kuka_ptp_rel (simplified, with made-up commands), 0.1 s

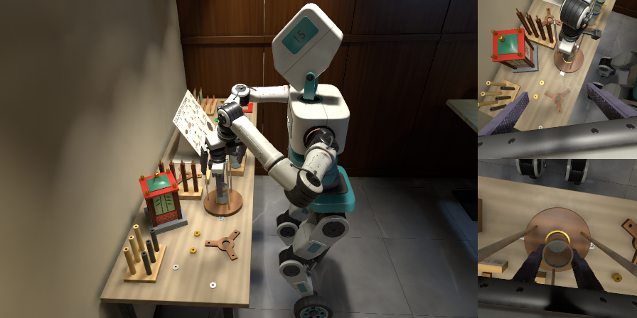R joints 94 -3 -108 76 -81 73 -102, 444 68 86, 0 0 -100, 2 100 0, 57. L joints 117 72 -82 109 -63 97 -15, 404 283 376, 18 -32 -93, -87 -50 0, 128. Torso joints 340. Base. Camera 278 1254 1060, 6 -83 -56, -100 -5 -3

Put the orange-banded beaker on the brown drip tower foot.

R: PTP_REL {A1 -0.03, A2 -0.02, A3 0.01, A4 -0.08, A5 0.01, A6 0.00, A7 -0.05}
R: GRIP(66.8)
L: PTP_REL {A1 -0.87, A2 0.41, A3 -0.32, A4 -0.28, A5 -0.76, A6 -1.10, A7 -0.11}
L: GRIP(88.0)
